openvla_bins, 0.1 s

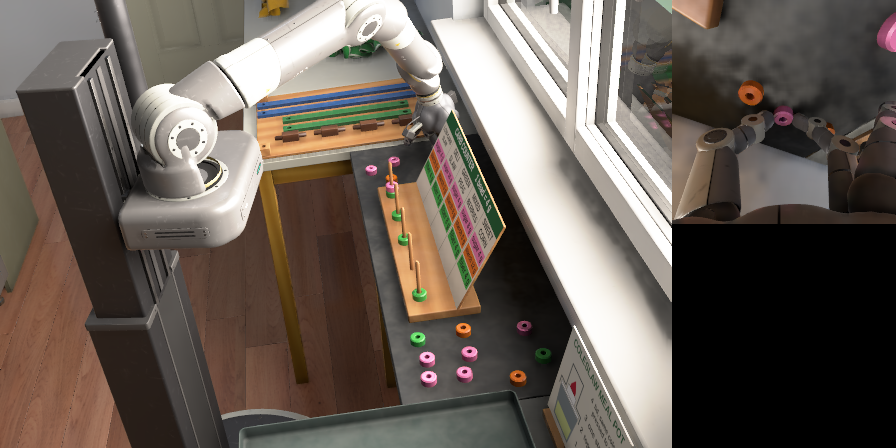R 278 -173 2071, 33 68 66, -57 -41 71, 23, tips 0 -26 175, 30 121 160, 0 21 177, -30 121 160. Camera 1083, -11 -82 -56

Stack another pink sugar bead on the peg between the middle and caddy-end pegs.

121 123 123 128 128 128 14 128 128 128 128 127 129 128 129 129 128 126 130
